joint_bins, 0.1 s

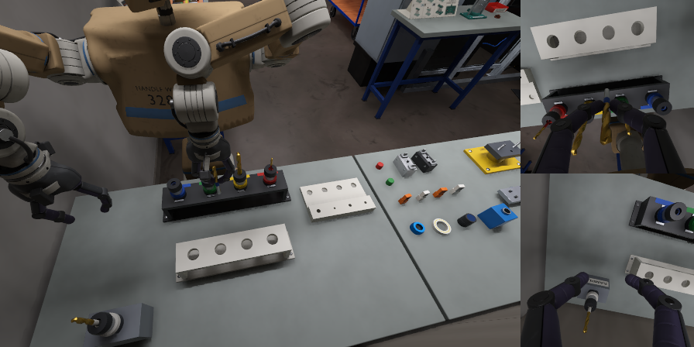R joints 136 16 -124 89 -73 43 54, 418 -211 291, 0 0 -100, -21 98 0, 50, tips 0 -34 146, 0 33 147. L joints 129 0 -108 94 -69 37 -91, 353 59 252, -1 0 -100, -9 -100 0, 5, tips 0 10 146, 0 -11 146. Torso joints 547. Base. Camera 702 96 738, -58 13 -81, 19 98 2

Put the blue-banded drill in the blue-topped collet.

128 128 128 128 128 128 128 102 128 128 128 128 128 128 128 127 128 127 128 129 128 0 128 128 128 128 128 128 128 128 128 128
